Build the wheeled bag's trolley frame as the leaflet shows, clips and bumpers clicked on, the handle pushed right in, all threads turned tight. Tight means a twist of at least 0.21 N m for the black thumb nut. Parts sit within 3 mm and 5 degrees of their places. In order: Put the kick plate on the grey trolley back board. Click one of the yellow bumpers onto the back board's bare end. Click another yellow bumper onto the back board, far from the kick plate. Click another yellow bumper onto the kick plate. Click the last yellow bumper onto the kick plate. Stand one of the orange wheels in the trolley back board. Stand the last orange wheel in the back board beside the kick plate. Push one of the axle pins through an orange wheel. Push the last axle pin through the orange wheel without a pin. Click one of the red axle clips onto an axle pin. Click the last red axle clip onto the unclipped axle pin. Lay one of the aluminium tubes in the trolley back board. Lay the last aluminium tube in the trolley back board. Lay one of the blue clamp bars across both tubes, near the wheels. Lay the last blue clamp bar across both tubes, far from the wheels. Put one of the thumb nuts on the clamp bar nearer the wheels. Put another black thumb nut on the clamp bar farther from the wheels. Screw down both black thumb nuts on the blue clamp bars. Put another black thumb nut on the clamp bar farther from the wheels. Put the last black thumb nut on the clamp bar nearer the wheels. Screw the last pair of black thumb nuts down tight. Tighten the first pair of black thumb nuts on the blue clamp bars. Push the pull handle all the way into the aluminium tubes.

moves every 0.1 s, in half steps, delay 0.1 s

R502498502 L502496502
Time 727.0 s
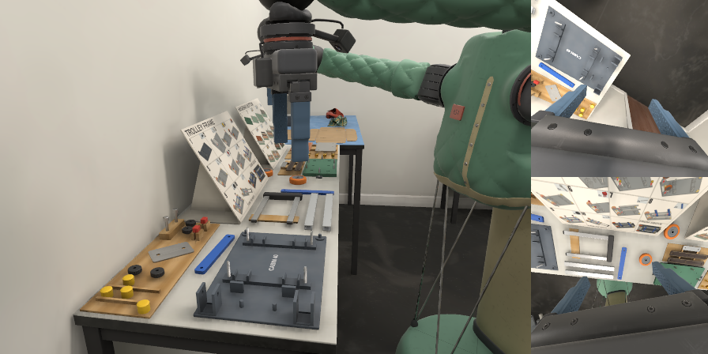C517 R502530546500600500485500599110e550493662 L503528378500600500515500401110e618492329

B499502499
B498509495
B496518489
L504498498 B493527483
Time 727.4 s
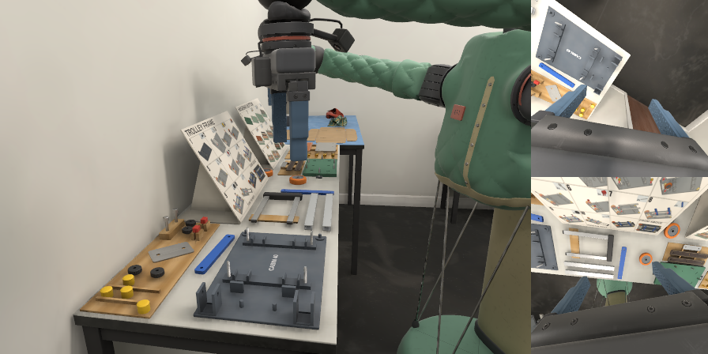C517 R503531546500600500486500599110e551493661 L502528378500600500514500401110e618492328

B491535479
B490543474
B489550470
B487556467
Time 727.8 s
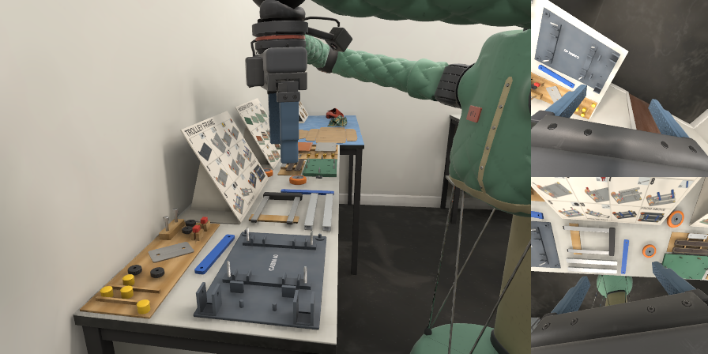C517 R513530541500600500493500600110e570493652 L499528374500600500507500400110e610492315

B486559465
B486562463
B486564462
B486563463
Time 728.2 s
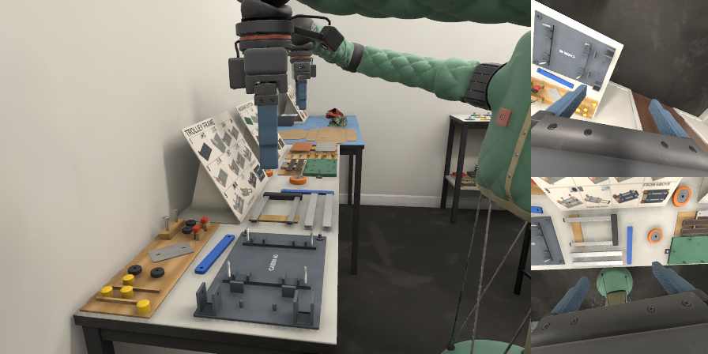C517 R524530535500600500503500600110e588493642 L495528369500600500498500400110e602492303

B486560465
B486557466
B488552469
B489547472
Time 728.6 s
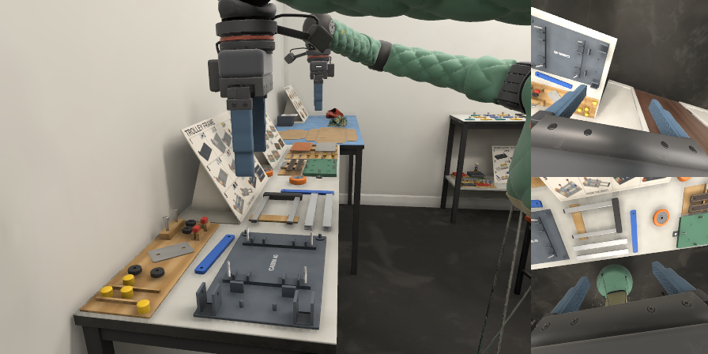C517 R535530526500600500513500599110e611493626 L490528364500600500488500401110e589492288

B490541476
B492532481
B495523486
B497514492
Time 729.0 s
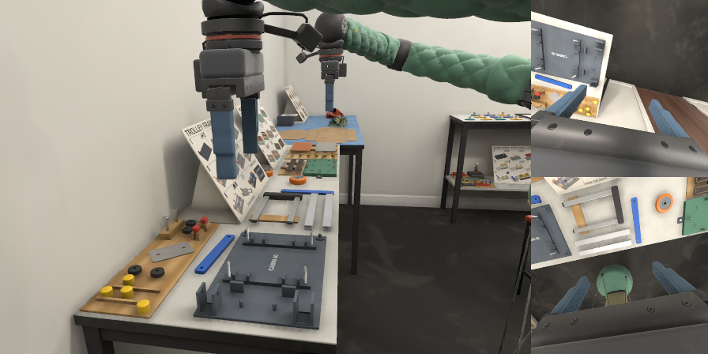C517 R542530520500600500519500598110e625493614 L486528362500600500481500402110e579492278

hold
hold
hold
hold
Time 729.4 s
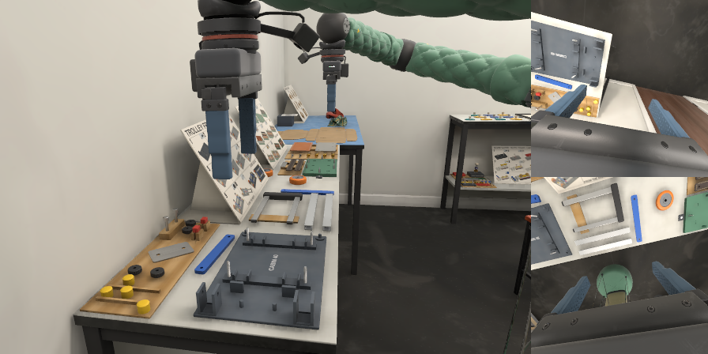C517 R543531520500600500520500598110e628493612 L485528362500600500480500402110e577492276

hold
hold
hold
hold
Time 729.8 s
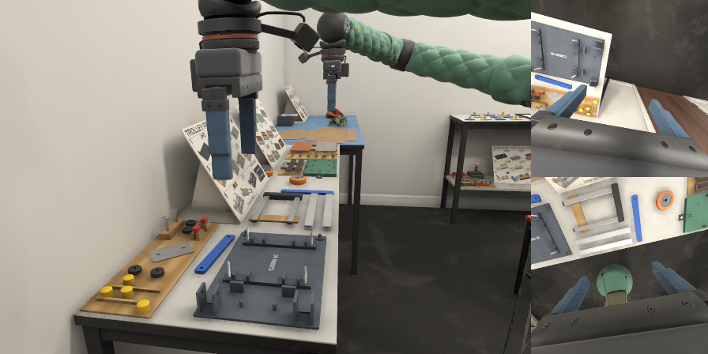C517 R543530519500600500520500598110e628493612 L486528361500600500480500402110e578492276

hold
L493510520500500500462
L480528543500496500500
L463550570500490500500
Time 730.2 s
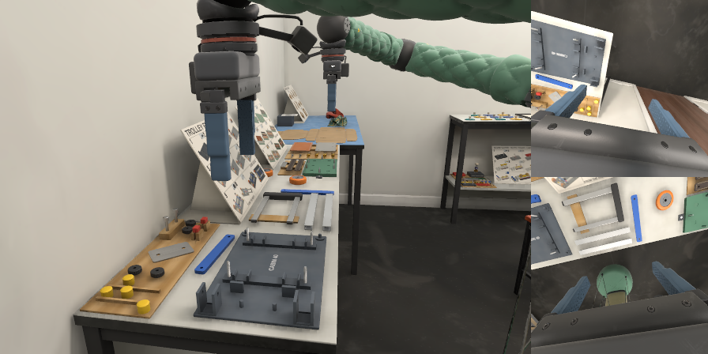C517 R543530519500600500520500598110e628493612 L484530364500600500480500402109e577492277

L452560586500484500500
L448568596500480500500e422506586
L448570600500476502500e424508589
L448568598500474502500e426514593
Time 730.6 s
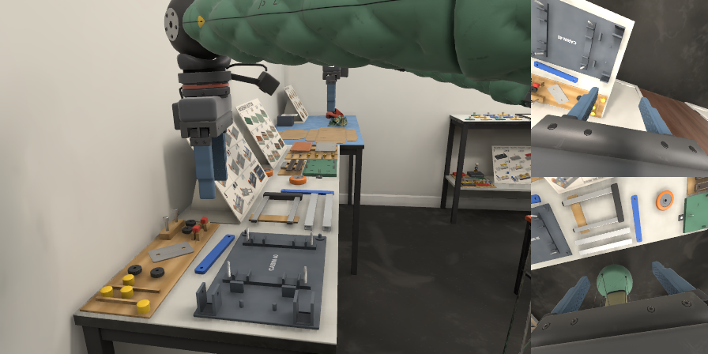C517 R542531520500600500520500598110e628493612 L474543381501600500492500400072e565494289

L448568598500474502500e426520599
L446568598500474502500
L446570598500474502500
L446570598500474502500
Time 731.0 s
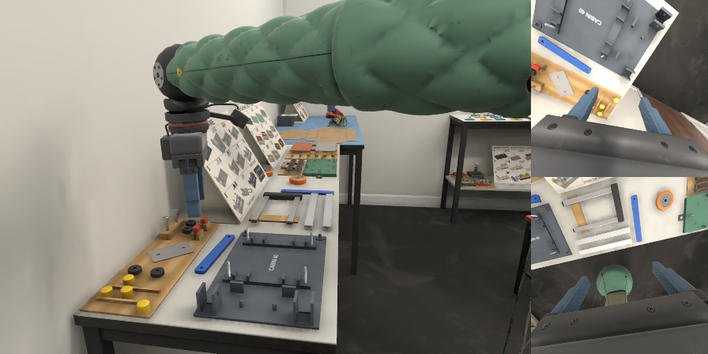C517 R543530520500600500520500598110e628493612 L463558401501600500511500401072e551496306

L446570598500474502500e439536619
L446568596500474502500e447534620
L448566594500474502500
L446570596500474502500
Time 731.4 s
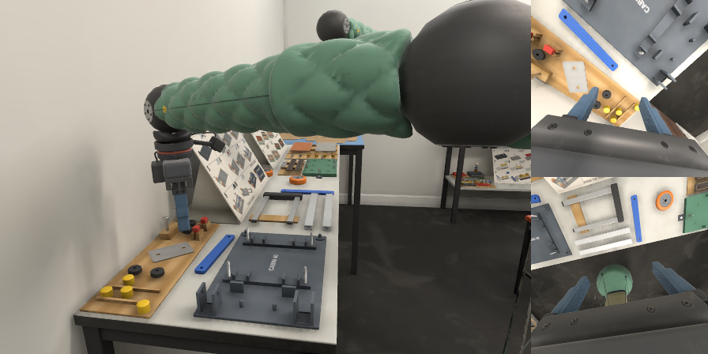C517 R543530520500600500520500598110e628493612 L451574422501600499529499404072e540502328

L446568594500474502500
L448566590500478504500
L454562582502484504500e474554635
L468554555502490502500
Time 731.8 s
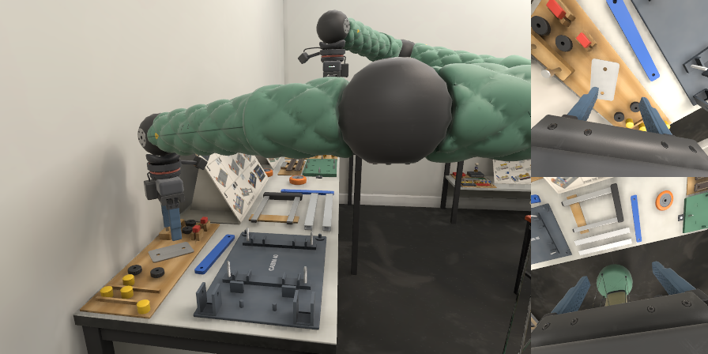C517 R543531520500600500520500598110e628493612 L440588441501600499545499411072e532511352

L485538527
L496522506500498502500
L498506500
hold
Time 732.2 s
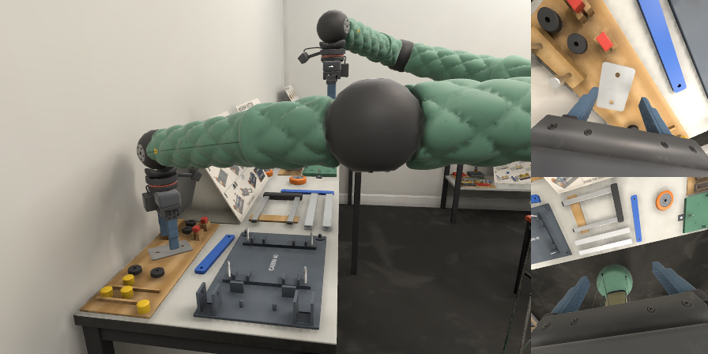C517 R543530520500600500520500598110e628493612 L436596447500600500548499412072e531517364

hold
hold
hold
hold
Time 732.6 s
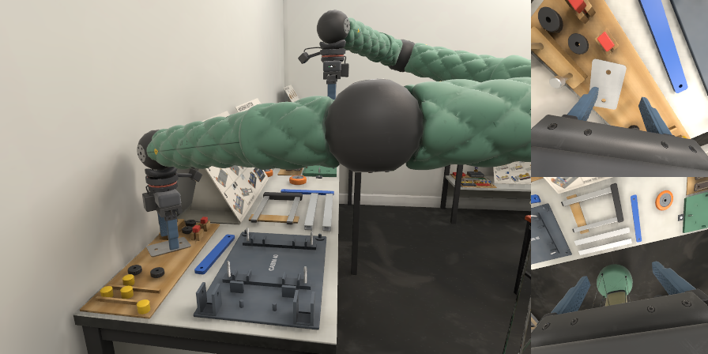C517 R543531520500600500520500598110e628493612 L436596447500600500548500412072e531517364

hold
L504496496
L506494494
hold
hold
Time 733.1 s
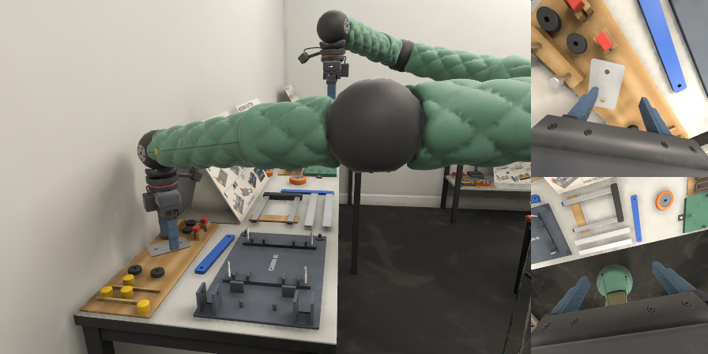C517 R543531520500600500520500598110e628493612 L436596447500600500548500412072e531517363

hold
L500492500500522500531
L500488504500550500500
L500486506500578500500e499512532
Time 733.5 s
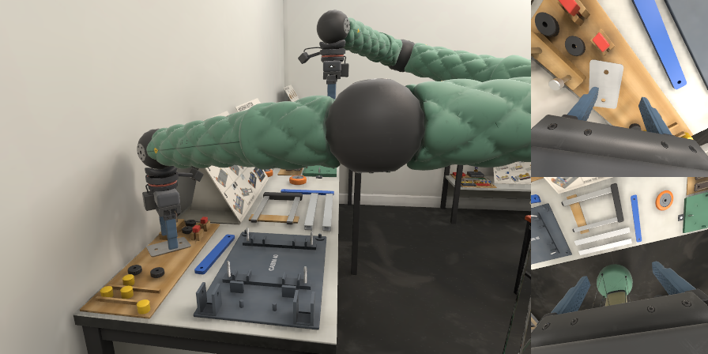C517 R543531520500600500520500598110e628493612 L436595447500600500538500408078e531517363

L502490506500600500500e497516532
L500490504500612500500e499518530
L502496502500616500500e497520530
L500500502500610500500
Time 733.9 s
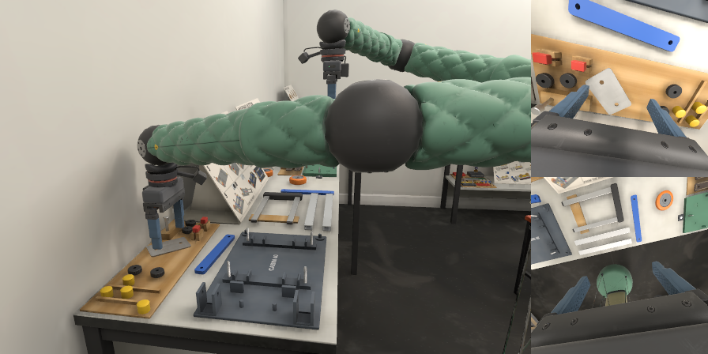C517 R543531520500600500520500598110e628493612 L436594449500600500468500405103e531517364

L500502502500602500500
L502506500500578500500e497522530
L502506498500554500500
L502502498500528500500
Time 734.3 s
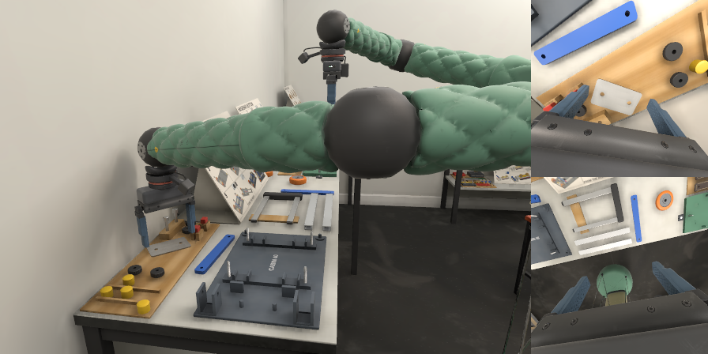C517 R543530520500600500520500598110e628493612 L436595449500600500417500444103e530519365

L502502496500510500500
hold
hold
hold
L502508500502502500500
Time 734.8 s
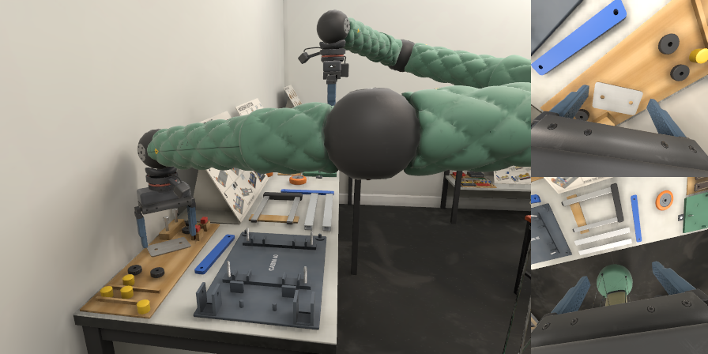C517 R543531520500600500520500598110e628493612 L436596449500600500413500451103e530520365

L502522502
L502532500500502500500
L502528500
L502518498
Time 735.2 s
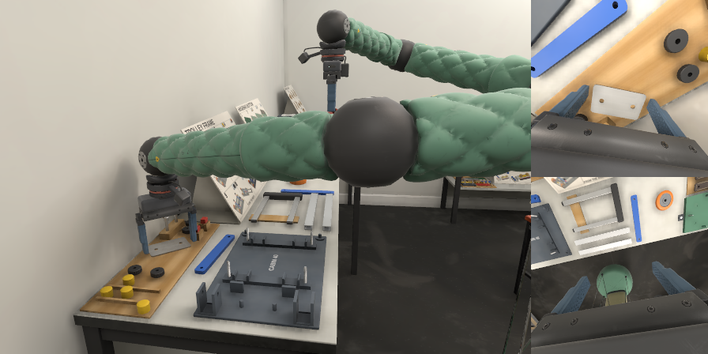C517 R543531520500600500520500598110e628493612 L436601450500600500412500452103e530522366

L502508498
hold
hold
hold
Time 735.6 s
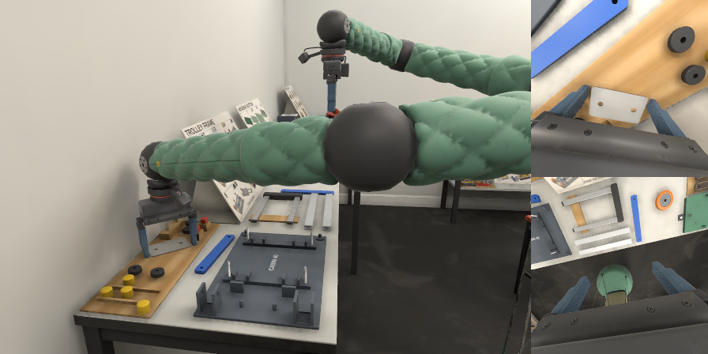C517 R543530520500600500520500598110e628493612 L436603450500600500412500452103e530524367

L502496498
L502494498
hold
L502494498500500500460
L502494496500500500460
L502496498500500500460
L502496498500500500490
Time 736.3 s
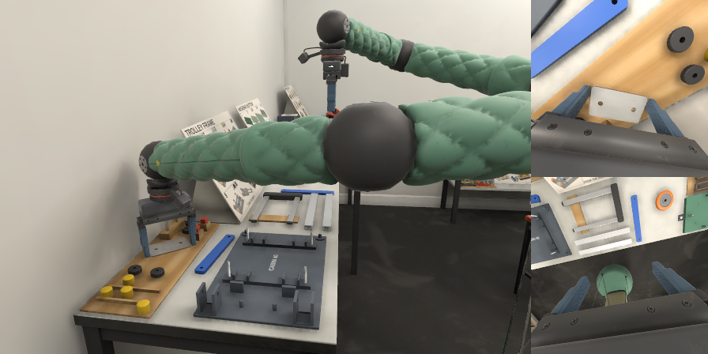C517 R543531520500600500520500598110e628493612 L436603450500600500412500452096e530524367

L502492498500500500490
L504468496500500500490
L508442494e500480510
L527420473e505462470
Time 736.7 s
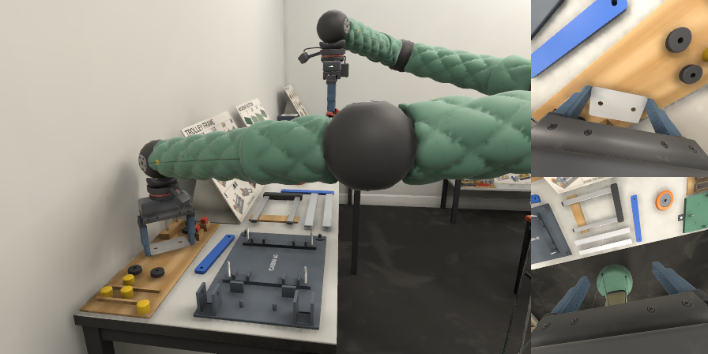C517 R543531520500600500520500598110e628493612 L436601450500600500412500452095e530523366

L552420448e511460427
L577442421502498500500e517468391
L592476408502492498500
L592498408500458498500
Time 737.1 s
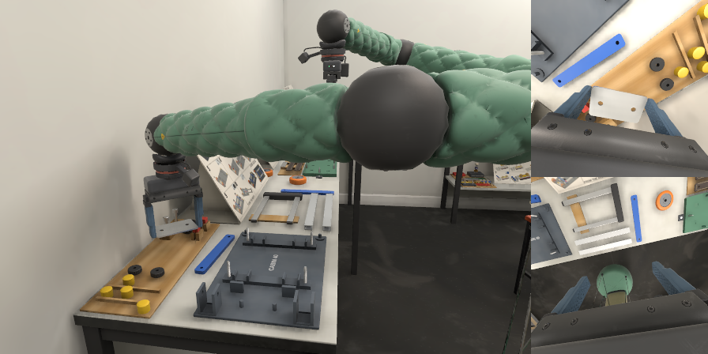C517 R543530520500600500520500598110e628493612 L445586441499600500412499452095e533512349

L584498416500420498500e530496403
L573500431500400498500e527494425
L567498437502394498500e525496435
L563500439502392498500e527502437
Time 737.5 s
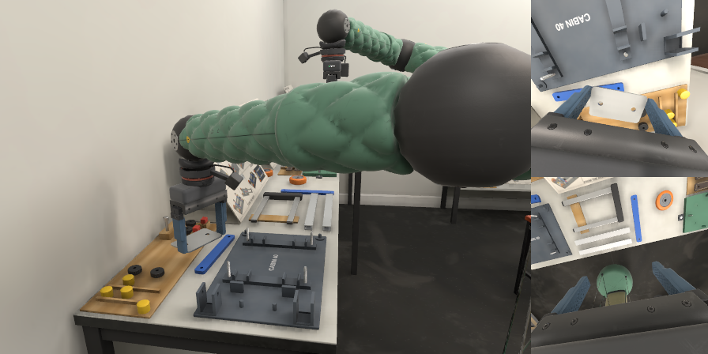C517 R543530520500600500520500598110e628493612 L463586422499600500451499413095e542509321

L563498437500390498500e529498439
L563498437500390498500e530498443
L563498437500390500500e533498440
L563498437500390500500e535500440
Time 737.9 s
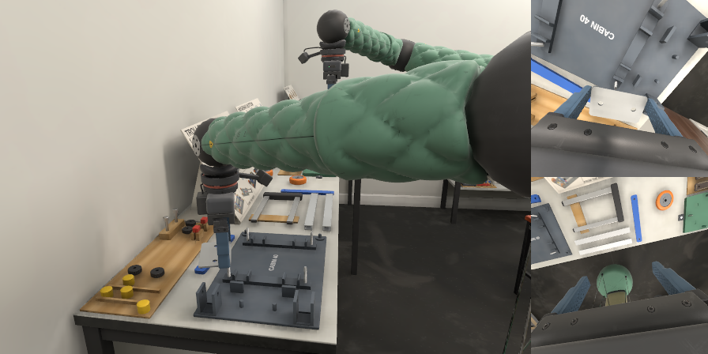C517 R543531520500600500520500598110e628493612 L474586411500600500517500401095e548507310

L561500441500392500500e534502446
L554512450500394498500e528508457
L544526460500396498500e519514471
L529540473500418498500e509520484
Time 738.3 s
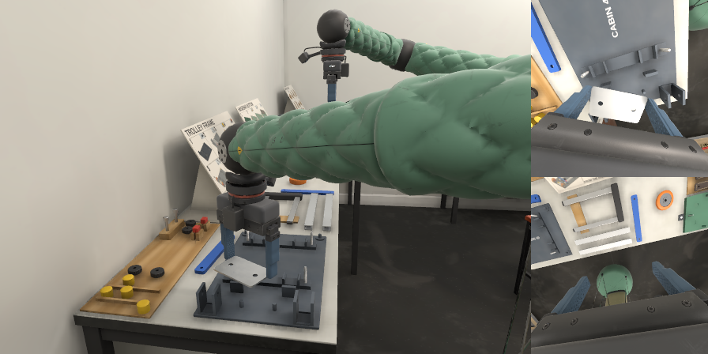C517 R543530520500600500520500598110e628493612 L488588398500600500587500450095e558507294

L515544487500452500500e496522502
L508536496500476500500
L504518500
L502502500
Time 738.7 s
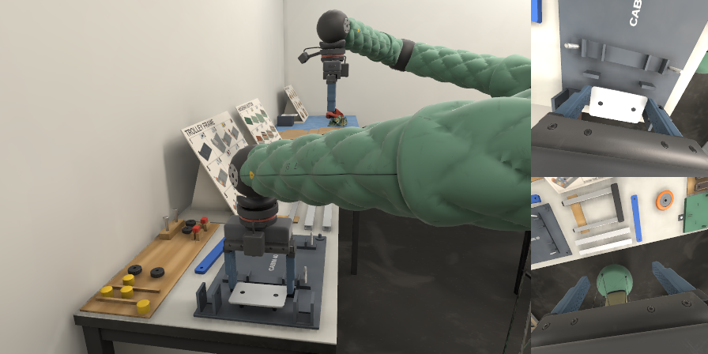C517 R543531520500600500520500598110e628493612 L490596396500600500598499480095e558510293

hold
hold
hold
hold
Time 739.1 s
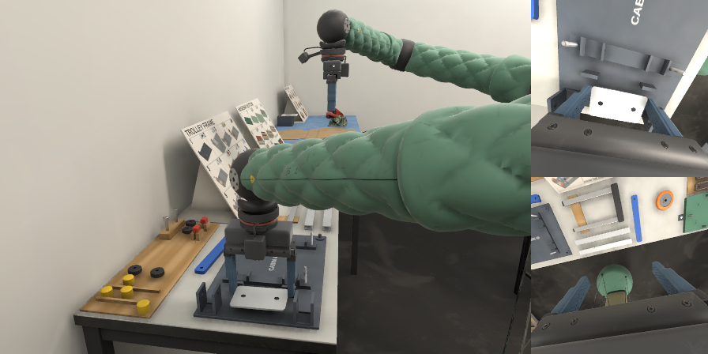C517 R543530520500600500520500598110e628493612 L490597396500600500598500480095e558510293

hold
hold
L502496504
hold
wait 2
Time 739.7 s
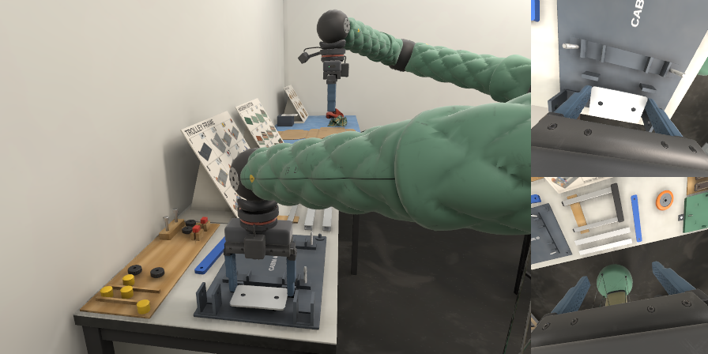C517 R543530520500600500520500598110e628493612 L490597396500600500598500480095e558510294

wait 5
L498500500
L496504500500502502500
L496506500
L500504500
L502502500
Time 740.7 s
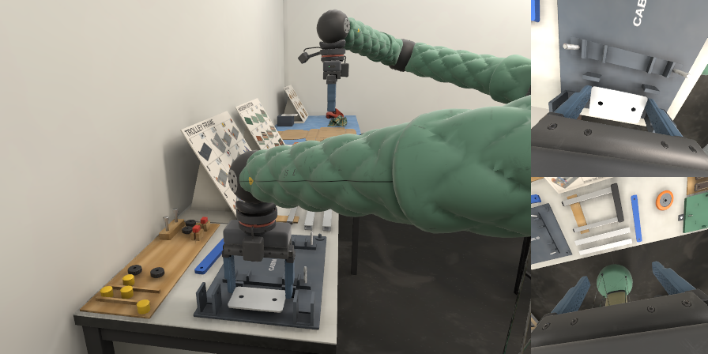C517 R543530520500600500520500598110e628493612 L489598396500600500598500480095e558511294

L504502500
L502504500
L502506500
L502504500
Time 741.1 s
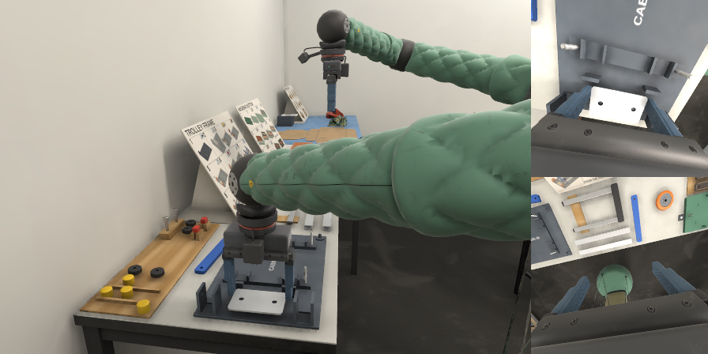C517 R543530520500600500520500598110e628493612 L489599396500600500598500480095e558511294

hold
hold
L502502500
L502506500
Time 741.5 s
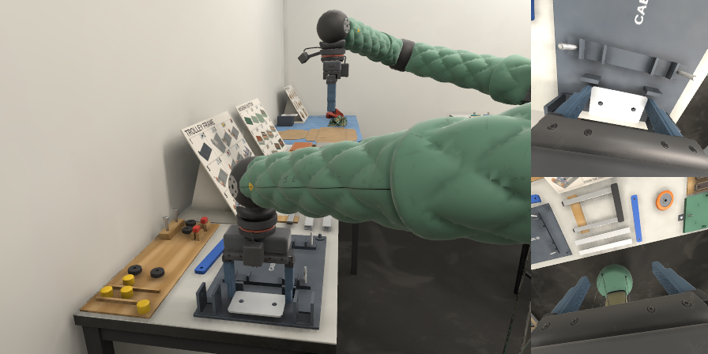C517 R543530520500600500520500598110e628493612 L489600396500600500598500480095e558512294

L502508500
L502504500
hold
L502498500500500500510
